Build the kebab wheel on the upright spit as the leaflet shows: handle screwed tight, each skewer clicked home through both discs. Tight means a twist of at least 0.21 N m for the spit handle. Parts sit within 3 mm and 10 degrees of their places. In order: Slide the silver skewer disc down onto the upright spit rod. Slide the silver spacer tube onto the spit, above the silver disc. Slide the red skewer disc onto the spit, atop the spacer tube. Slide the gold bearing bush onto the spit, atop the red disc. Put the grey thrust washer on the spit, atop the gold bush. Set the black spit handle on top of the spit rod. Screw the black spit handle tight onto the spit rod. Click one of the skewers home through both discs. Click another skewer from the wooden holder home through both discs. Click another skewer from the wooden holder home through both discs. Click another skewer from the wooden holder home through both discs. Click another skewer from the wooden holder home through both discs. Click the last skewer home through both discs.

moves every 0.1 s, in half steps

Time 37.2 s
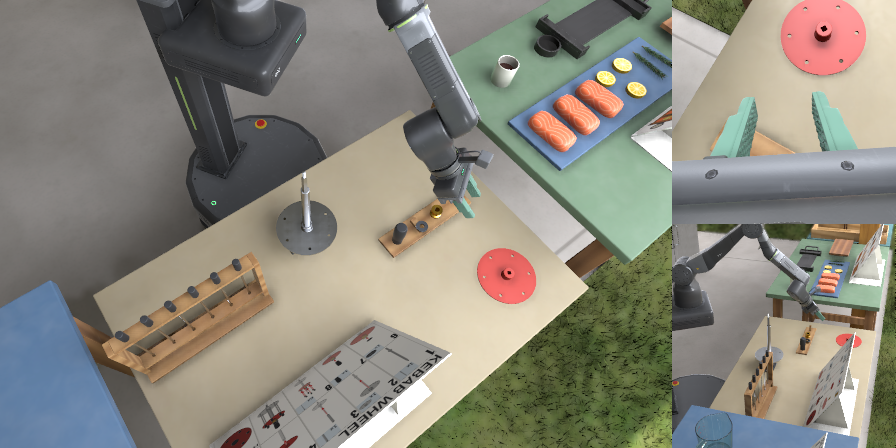C563 R585715373559578478464501407046e516590432

R569532429498510500500
R567534429498508500500
R567536429498508500500
R565540431498508500500
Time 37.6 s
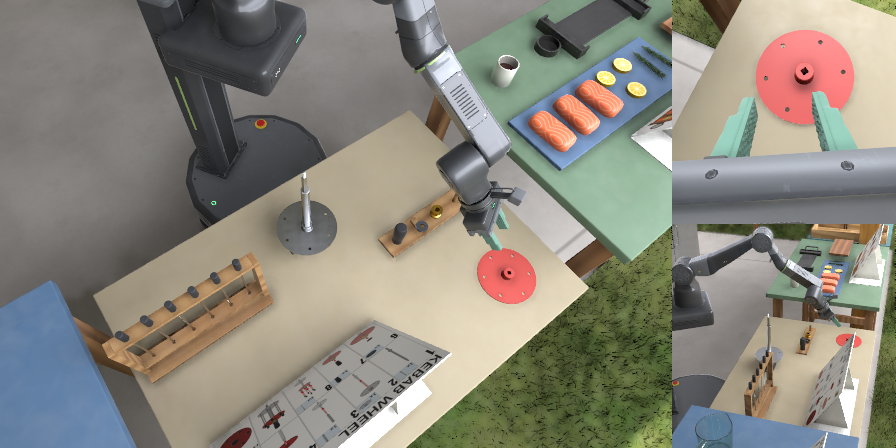C563 R601723358557578474458500409046e526608427

R562544435498508500500
R551550445498506500500
R536550459498504500500
R518540476
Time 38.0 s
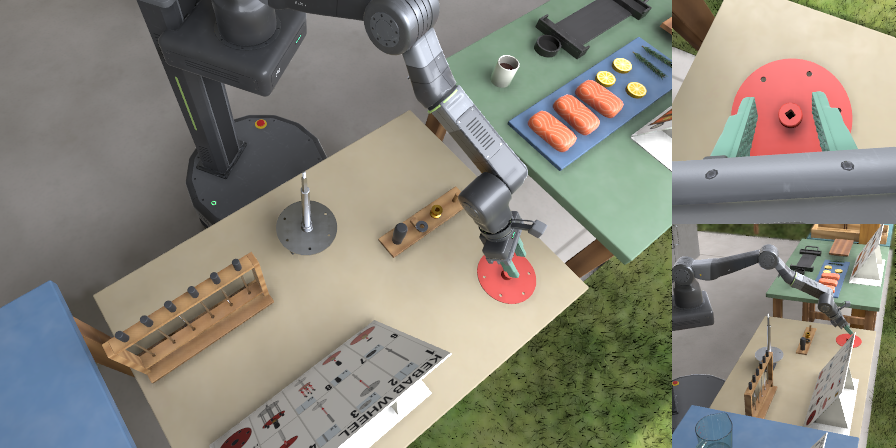C563 R612734348556578472455500410046e532631423

R505530491
R499514496
R496504499500502500500
hold
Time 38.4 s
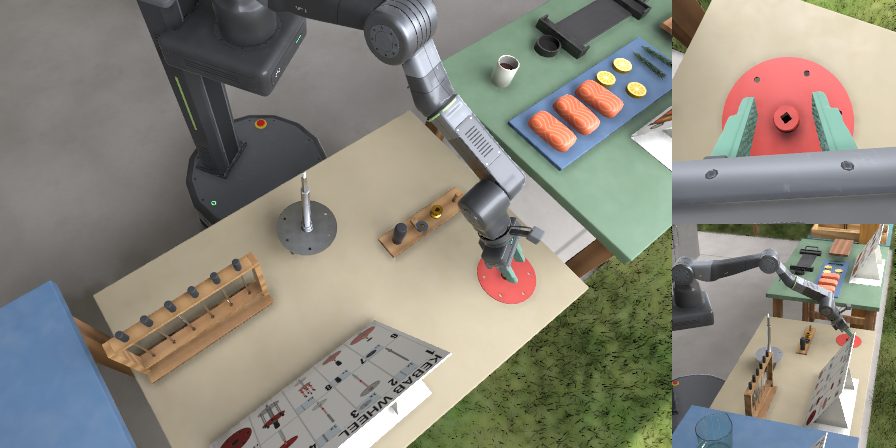C563 R612737347556578471455500411046e532636423

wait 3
R498496502
hold
R498496502
hold
hold
R498510502
